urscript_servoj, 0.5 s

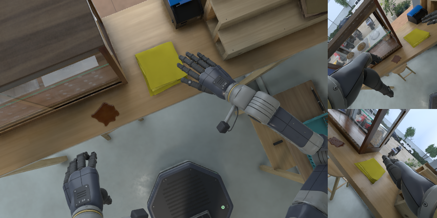R joints 57 67 -72 102 61 -59 14, 566 -181 1102, 23 15 -96, 88 39 27, 28, tips 55 104 75, 26 140 101, 5 153 102, -17 145 98, -39 120 88. L joints 45 100 -42 109 81 -115 58, 422 176 1288, 0 0 -100, -100 0 0, 96, tips 15 12 123, 21 -106 124, 4 -106 125, -13 -107 122, -28 -104 102. Torso joints 654. Camera 451 -3 1969, 10 -5 -99, -39 -92 0
servoj([1.0030, 1.1775, -1.2480, 1.7782, 1.0575, -1.0320, 0.2514]) # right
rq_move(181) # right
set_thumb([0.055, 0.104, 0.075]) # right
set_index([0.026, 0.140, 0.101]) # right
set_middle([0.005, 0.153, 0.102]) # right
set_ring([-0.017, 0.145, 0.098]) # right
set_little([-0.039, 0.120, 0.088]) # right
servoj([0.7804, 1.7514, -0.7323, 1.9017, 1.4082, -2.0144, 1.0055]) # left
rq_move(0) # left
set_thumb([0.015, 0.012, 0.123]) # left
set_index([0.021, -0.106, 0.124]) # left
set_middle([0.004, -0.106, 0.125]) # left
set_ring([-0.013, -0.107, 0.122]) # left
set_little([-0.028, -0.104, 0.102]) # left
set_torso([0.654])

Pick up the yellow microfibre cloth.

servoj([0.8439, 0.9836, -1.3043, 1.3955, 1.3688, -0.6274, -0.4758]) # right
rq_move(182) # right
set_thumb([0.056, 0.104, 0.074]) # right
set_index([0.027, 0.143, 0.097]) # right
set_little([-0.040, 0.123, 0.085]) # right
servoj([0.7803, 1.7526, -0.7310, 1.9002, 1.4093, -2.0152, 1.0049]) # left
